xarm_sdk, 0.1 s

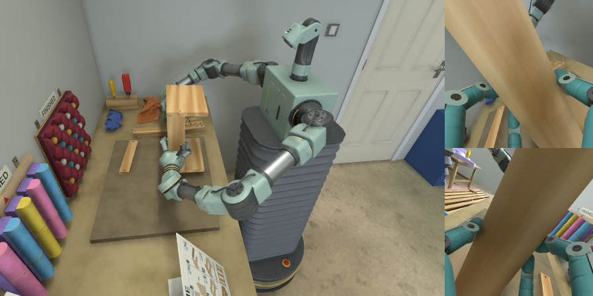R 502 -264 221, 3 100 -1, 100 -3 3, 55, tips 0 -57 146, 13 22 141, -12 22 141. L 518 -40 221, -10 -100 0, -100 10 -2, 63, tips 0 57 146, 22 -21 144, -22 -22 144. Base. Camera 555 828 900, -22 -75 -63, -97 24 6
right.set_servo_cartesian([501.9, -264.3, 220.7, 105.5, -88.2, 162.8])
right.set_gripper_position(331)
right.move_thumb(0.0, -56.8, 146.2)
right.move_index(12.6, 21.9, 141.3)
right.move_middle(-12.0, 21.9, 141.3)
left.set_servo_cartesian([518.3, -40.4, 221.0, -86.7, -88.6, 171.2])
left.set_gripper_position(378)
left.move_thumb(0.0, 56.8, 146.2)
left.move_index(21.9, -21.5, 143.6)
left.move_middle(-22.5, -21.9, 143.8)
base.move(0.0, 0.0, 0.0)

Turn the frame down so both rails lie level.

right.set_servo_cartesian([502.6, -257.1, 259.1, 94.9, -80.1, 173.4])
right.set_gripper_position(241)
right.move_thumb(0.0, -14.0, 135.9)
right.move_index(0.2, -0.1, 130.7)
right.move_middle(1.4, -1.1, 129.6)
left.set_servo_cartesian([518.3, -32.0, 259.6, -90.8, -80.5, 174.8])
left.set_gripper_position(289)
left.move_thumb(0.0, 11.7, 134.6)
left.move_index(21.7, 9.1, 136.5)
left.move_middle(-20.9, 9.0, 136.4)
base.move(-0.1, -0.1, 0.0)
